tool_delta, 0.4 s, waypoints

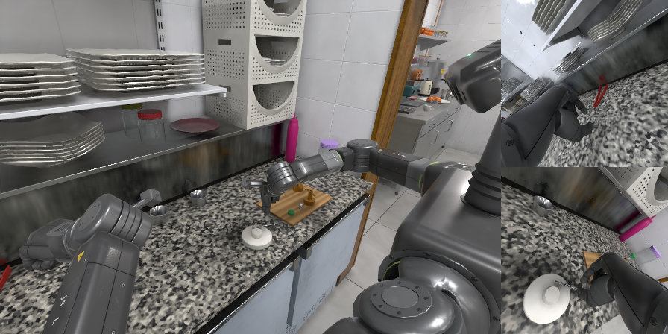R 73 532 760, 1 100 4, -15 -3 99, 2, tips 15 34 124, 16 58 125, 7 44 72, -10 41 63, -21 39 58. L -321 375 347, -32 94 11, 88 34 -33, 9, tips 15 -29 124, 15 -64 125, 6 -44 74, -10 -40 66, -21 -39 60. Base. Camera 1471, 2 43 90, 100 -4 0

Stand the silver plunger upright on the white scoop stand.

R492511529497444485507t500496500i500505500m500500502r500499502l500500502 L500500500500500500501t500500500i500499501m500500500r500500500l500500500
